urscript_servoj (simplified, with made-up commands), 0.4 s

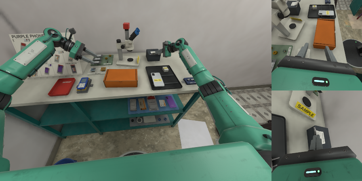R joints 66 30 -37 55 -98 59 -103, 890 -274 102, 62 58 -52, 64 0 77, 0. L joints 82 43 -66 73 -58 79 -70, 712 207 167, 4 -77 -63, -98 8 -16, 60. Torso joints 501. Base. Camera 136 -8 470, 66 -7 -74, -10 -99 0
right: servoj([1.1605, 0.5179, -0.6491, 0.9670, -1.7055, 1.0276, -1.7916])
right: rq_move(254)
left: servoj([1.4252, 0.7587, -1.1434, 1.2801, -1.0205, 1.3716, -1.2228])
left: rq_move(117)
set_torso([0.501])
set_base([0.000, 0.000, 0.0000])

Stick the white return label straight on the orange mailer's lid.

right: servoj([1.1029, 0.6509, -0.6397, 1.2899, -1.7415, 1.0733, -1.5596])
right: rq_move(255)
left: servoj([1.4247, 0.7588, -1.1433, 1.2794, -1.0204, 1.3715, -1.2236])
left: rq_move(116)
set_base([0.000, 0.000, -0.0006])
